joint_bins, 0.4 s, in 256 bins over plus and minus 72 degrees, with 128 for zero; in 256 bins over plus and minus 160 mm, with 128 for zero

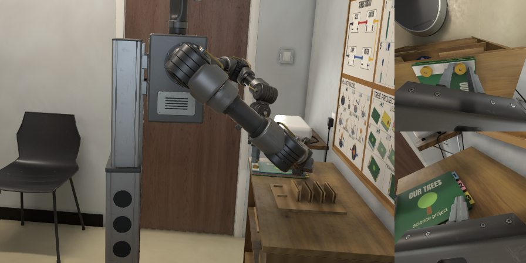R joints 51 7 -83 74 -15 -17 -124, 577 152 32, 41 75 -51, 88 -48 0, 0. L joints 80 44 -106 116 -72 -16 130, 420 288 38, 0 0 -100, 50 86 0, 32. Torso joints 772. Base. Camera -36 -1546 544, 11 97 -21, 99 -10 5

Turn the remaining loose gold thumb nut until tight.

128 128 128 128 128 128 128 0 128 128 128 128 128 128 162 39 128 128 128 128
